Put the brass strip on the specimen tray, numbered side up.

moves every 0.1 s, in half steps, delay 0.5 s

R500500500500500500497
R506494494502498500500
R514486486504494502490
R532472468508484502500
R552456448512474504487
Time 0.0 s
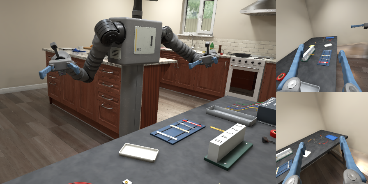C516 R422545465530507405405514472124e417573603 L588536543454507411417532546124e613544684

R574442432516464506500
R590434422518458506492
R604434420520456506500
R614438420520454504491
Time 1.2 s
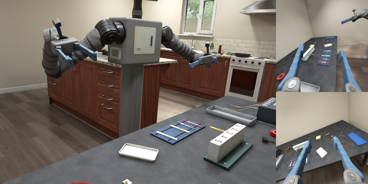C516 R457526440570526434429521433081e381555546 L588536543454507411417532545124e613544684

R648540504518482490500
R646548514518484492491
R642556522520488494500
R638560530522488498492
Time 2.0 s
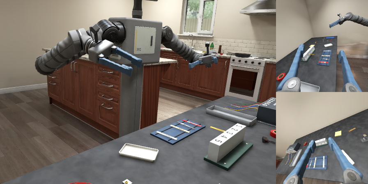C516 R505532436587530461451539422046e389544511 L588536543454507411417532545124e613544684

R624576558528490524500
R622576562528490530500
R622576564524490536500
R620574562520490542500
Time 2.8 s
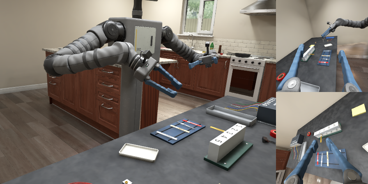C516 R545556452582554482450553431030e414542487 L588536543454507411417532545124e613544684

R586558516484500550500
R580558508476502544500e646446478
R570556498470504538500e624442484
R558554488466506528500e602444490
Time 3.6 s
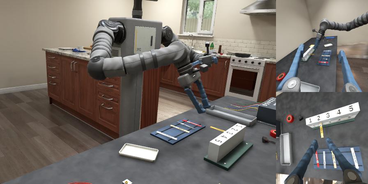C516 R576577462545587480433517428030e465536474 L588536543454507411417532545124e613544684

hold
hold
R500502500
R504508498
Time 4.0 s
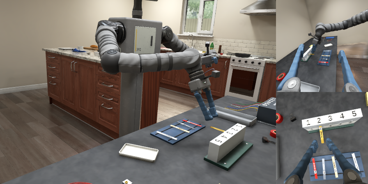C516 R582584460536587466430501429030e475531474 L588536543454507411417532545124e613544684

R508516494e506496500
R512528488e512492500
R516536486e516488500
R516538486e516492502
R514534488e514494502
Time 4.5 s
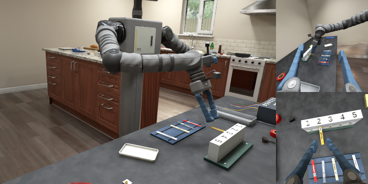C516 R582584459536587465430500429030e476531474 L588536543454507411417532545124e613544684

R510524488e510494500
R506516492e506492500
hold
hold
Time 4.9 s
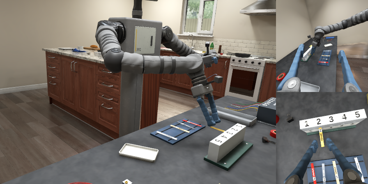C516 R585590458535587465430500429030e478530474 L588536543454507411417532545124e613544684

hold
R500500500500500500469
hold
hold
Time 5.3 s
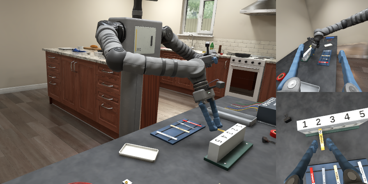C516 R586593456536587465430500429030e480528474 L588536543454507411417532545124e613544684

hold
hold
hold
hold
hold
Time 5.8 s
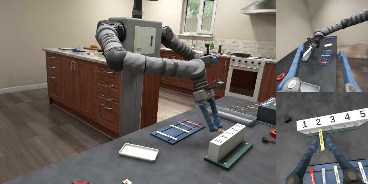C516 R586593456536587465430500429013e480528474 L588536543454507411417532545124e613544684

R496500504
R492500510e494488494
R484500516e488482492
R478500522e482480490
R472500526e478486490
R466500530
R452498522502498502500
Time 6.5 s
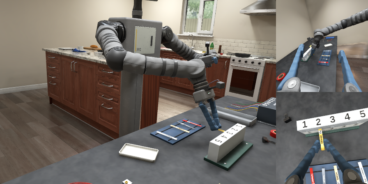C516 R586593456536587465430500429010e479528474 L588536543454507411417532545124e613544684

R434496508502494502500
R408492488504488502500
R388492470504482504500
R372488452504478504500
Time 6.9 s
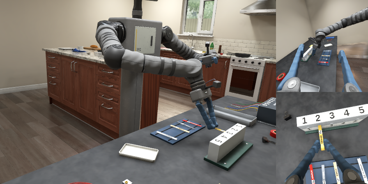C516 R582593460536586465430500429010e476525473 L588536543454507411417532546124e613544684

R366488442504476506500
R362488436506476506500
R362490434506474506500
R364490430504474506500
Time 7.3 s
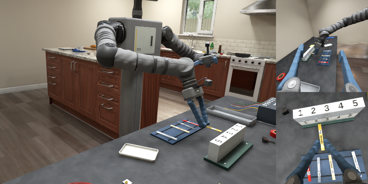C516 R571592460536587467433500426010e463524470 L588536543454507411417532546124e613544684

R364492428504474506500
R366494426504476506500
R366498426504476506500
R366504424502476506500
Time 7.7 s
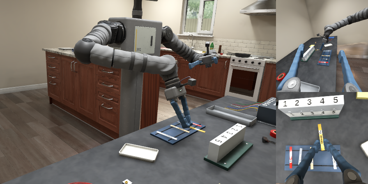C516 R550590451538589474443500418010e440519470 L588536543454507411417532546124e613544684

R368510426502476506500
R382520432502478506500
R402528442502482506500
R432532460500488504500
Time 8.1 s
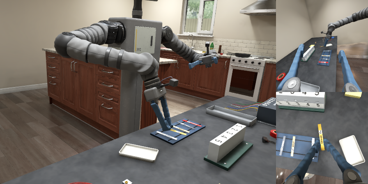C516 R528589439538591481455500411010e422515474 L588536543454507411417532545124e613544684

R458532476
R480524490500496502500
hold
hold
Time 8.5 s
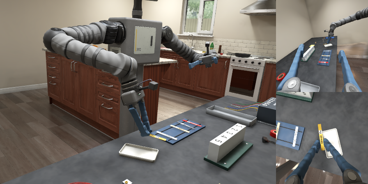C516 R508591428537592487467500406010e413513478 L588536543454507411417532545124e613544684

R500500500500500500500
R500500500
hold
R498504500
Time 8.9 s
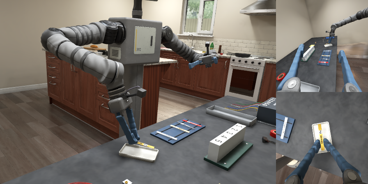C516 R501596423536592489471500404010e413513478 L588536543454507411417532545124e613544684

R496512500
R496522500
R496530500
R498530500
R500528500
R500522500
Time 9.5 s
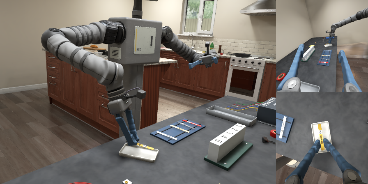C516 R501596423536593489472500404010e413514478 L588536543454507411417532545124e613544684

R500516500
R500510500
hold
hold
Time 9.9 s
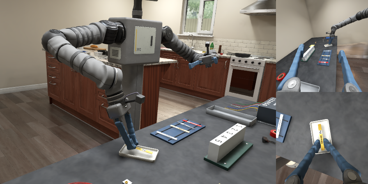C516 R500601423536593489471500404010e413515478 L588536543454507411417532545124e613544684

hold
R500500500500500500514
hold
hold
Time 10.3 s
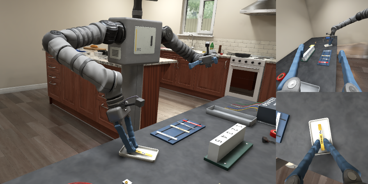C516 R500603423536592489471500404010e414516478 L588536543454507411417532545124e613544684

hold
R500498500
R500492500
R500482500
R496462502
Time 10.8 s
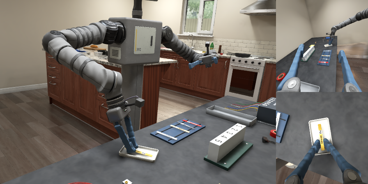C516 R500603423537592489471500404024e414516478 L588536543454507411417532545124e613544684

R492442502500500500515
R482418506
R474406508500500500523
R470406510
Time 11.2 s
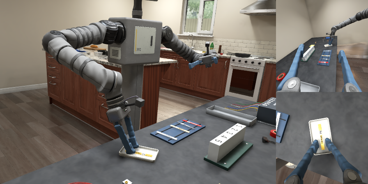C516 R500603423536592489471500404024e413515478 L588536543454507411417532545124e613544684

R468418510502500500510
R474440508
R482458506
R490478504
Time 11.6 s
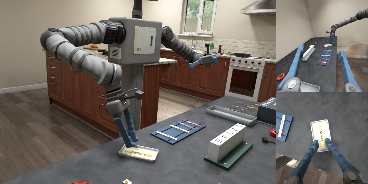C516 R499593424537592489471500404029e409511480 L588536543454507411417532546124e613544684

hold
hold
hold
R500500500
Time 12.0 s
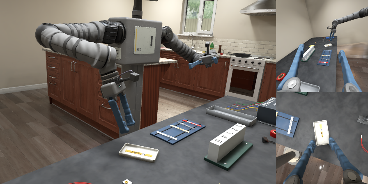C516 R494580425537592489471500404050e404508483 L588536543454507411417532546124e613544684

hold
hold
hold
hold
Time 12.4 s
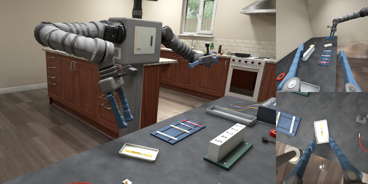C516 R493578425537592489471500404050e404507483 L588536543454507411417532545124e613544684

hold
hold
hold
hold
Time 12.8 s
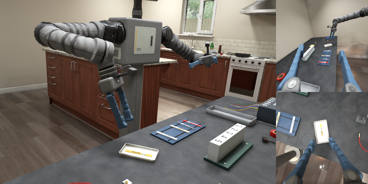C516 R493578425537592489471500404050e404507483 L588536543454507411417532545124e613544684

hold
hold
hold
hold
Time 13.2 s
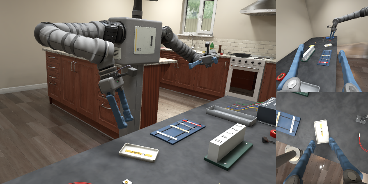C516 R493578426537592489471500404050e404507483 L588536543454507411417532545124e613544684

done
